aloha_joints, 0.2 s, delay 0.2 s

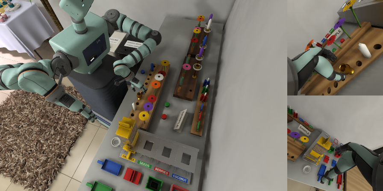R joints 44 126 -12 114 137 -75 52, 429 -367 392, -2 6 -100, 100 -2 -2, 81, tips 13 -10 103, 18 89 104, 3 90 105. L joints 90 25 -79 113 93 -130 162, 432 -33 108, 0 0 -100, -98 -19 0, 50, tips 13 -8 104, 17 -71 105, 4 -70 105. Torso joints 192. Base. Camera 793 -448 898, -34 43 -84, 85 53 -7
[1.576, 0.430, -1.384, 1.978, 1.625, -2.271, 2.831, 0.62, 0.013, -0.008, 0.104, 0.017, -0.071, 0.105, 0.004, -0.070, 0.105, 0.770, 2.208, -0.202, 1.990, 2.391, -1.314, 0.899, 1.00, 0.013, -0.010, 0.103, 0.018, 0.089, 0.104, 0.003, 0.090, 0.105, 0.192, 0.000, 0.000, 0.000]

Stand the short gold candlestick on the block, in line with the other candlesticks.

[1.534, 0.412, -1.410, 1.959, 1.556, -2.247, 2.818, 0.29, 0.013, -0.022, 0.104, 0.017, -0.057, 0.105, 0.004, -0.056, 0.105, 0.769, 2.208, -0.202, 1.990, 2.391, -1.314, 0.899, 1.00, 0.013, -0.010, 0.103, 0.018, 0.089, 0.104, 0.003, 0.090, 0.105, 0.192, 0.000, 0.000, 0.000]
